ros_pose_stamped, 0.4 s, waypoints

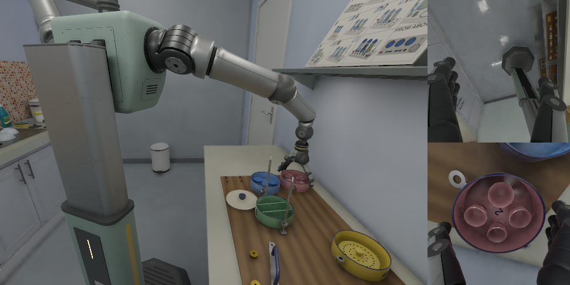R 445 -657 876, 1 0 -100, 64 77 1, 126, tips 0 -86 139, 23 85 140, 0 85 141, -23 85 140. L 431 360 1371, 0 0 -100, 0 -100 0, 126, tips 0 76 145, 23 -74 147, 0 -74 147, -23 -74 147. Base. Camera -500 -547 1367, 89 31 -35, 34 -94 2
right_pose: {position: {x: 0.4453, y: -0.6571, z: 0.8756}, orientation: {x: 0.338, y: 0.941, z: 0.004, w: 0.004}}
right_gripper: {position: 0.1261}
right_thumb: {thumb_x: 0.0000, thumb_y: -0.0860, thumb_z: 0.1385}
right_index: {index_x: 0.0230, index_y: 0.0850, index_z: 0.1400}
right_middle: {middle_x: 0.0000, middle_y: 0.0846, middle_z: 0.1405}
right_ring: {ring_x: -0.0230, ring_y: 0.0848, ring_z: 0.1403}
left_pose: {position: {x: 0.4307, y: 0.3602, z: 1.3710}, orientation: {x: -1.000, y: 0.000, z: 0.002, w: 0.000}}
left_gripper: {position: 0.1261}
left_thumb: {thumb_x: 0.0000, thumb_y: 0.0757, thumb_z: 0.1449}
left_index: {index_x: 0.0230, index_y: -0.0741, index_z: 0.1465}
left_middle: {middle_x: 0.0000, middle_y: -0.0741, middle_z: 0.1465}
left_ring: {ring_x: -0.0230, ring_y: -0.0741, ring_z: 0.1465}
base: {forward: 0.0000, left: 0.0000, turn_left: 0.000}

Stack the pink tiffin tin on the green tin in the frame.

right_pose: {position: {x: 0.4445, y: -0.6567, z: 0.8731}, orientation: {x: 0.338, y: 0.941, z: 0.003, w: 0.005}}
right_thumb: {thumb_x: 0.0000, thumb_y: -0.0864, thumb_z: 0.1389}
right_index: {index_x: 0.0230, index_y: 0.0852, index_z: 0.1396}
right_middle: {middle_x: 0.0000, middle_y: 0.0845, middle_z: 0.1406}
right_ring: {ring_x: -0.0230, ring_y: 0.0847, ring_z: 0.1404}
left_pose: {position: {x: 0.4294, y: 0.3603, z: 1.3714}, orientation: {x: -1.000, y: 0.000, z: 0.001, w: 0.000}}
base: {forward: 0.0000, left: 0.0001, turn_left: 0.000}
